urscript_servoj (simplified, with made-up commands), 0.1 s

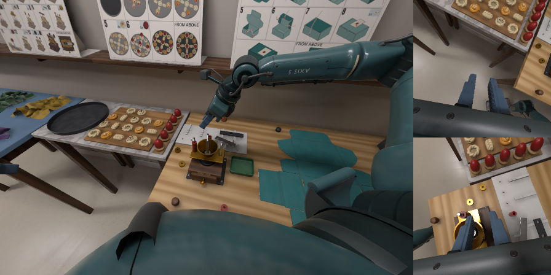R joints 116 55 -116 117 -81 49 4, 464 -149 222, 29 41 -86, 81 -59 -1, 28. L joints 63 90 -44 131 -90 77 25, 393 326 279, 47 -15 -87, -30 -95 1, 23. Torso joints 441. Base. Head -20 46. Camera 105 -27 531, 66 -24 -72, -34 -94 0
right: servoj([2.0199, 0.9603, -2.0284, 2.0352, -1.4100, 0.8585, 0.0755])
right: rq_move(191)
left: servoj([1.0987, 1.5749, -0.7729, 2.2881, -1.5640, 1.3373, 0.4395])
left: rq_move(202)
set_torso([0.441])
set_base([0.000, 0.000, 0.0000])
set_head([-0.3433, 0.7976])

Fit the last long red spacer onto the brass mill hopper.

right: servoj([1.9500, 0.9952, -2.0637, 1.9671, -1.4650, 0.8088, 0.0540])
set_base([0.000, 0.000, -0.0001])
set_head([-0.3418, 0.7977])
